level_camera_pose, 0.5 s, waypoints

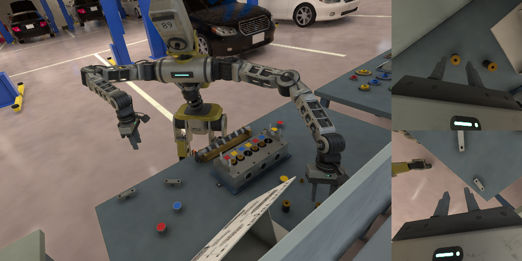R -330 537 715, 0 100 0, -5 0 -100, 35. L 352 675 467, -5 97 -25, -98 0 21, 46. Base. Camera 758, -8 57 82, 99 14 0
R417634429500600500495500400035 L588669367495597475402500521046 B500500500

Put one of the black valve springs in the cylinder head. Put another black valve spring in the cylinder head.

L589678367495597475402500521046
